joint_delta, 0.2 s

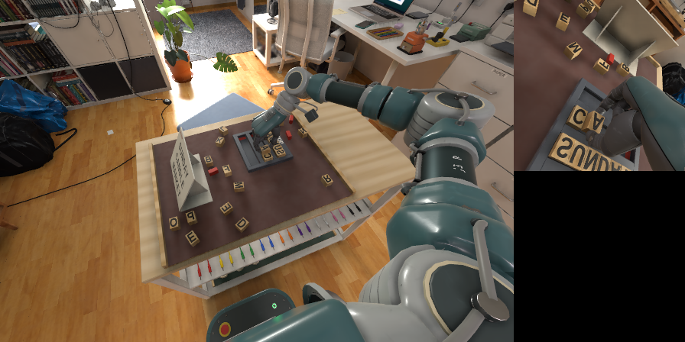R joints 81 57 -92 83 122 -67 -75, 536 -221 53, 0 0 -100, -1 100 0, 14, tips 15 27 124, 15 67 125, 7 46 62, -10 43 56, -22 42 51. Torso joints 579. Base. Camera 121 -31 550, 54 -21 -81, -36 -93 0

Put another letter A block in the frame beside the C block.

R501499481499507516489486t501514497i502486496m500500500r500499500l500500500 B500500500
